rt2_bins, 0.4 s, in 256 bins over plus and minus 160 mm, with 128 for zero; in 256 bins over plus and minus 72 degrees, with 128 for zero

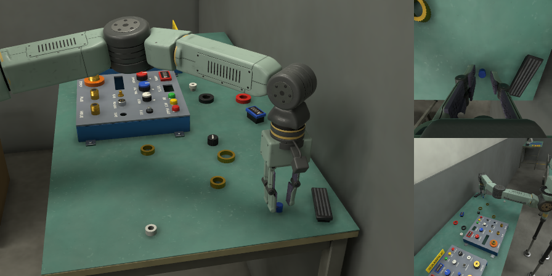R 755 -381 34, 0 -1 -100, 95 -31 0, 30. Base. Camera 220 -1000 664, 43 74 -52, 87 -50 1

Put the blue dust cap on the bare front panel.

0 128 127 118 128 128 128 192 128 128 128
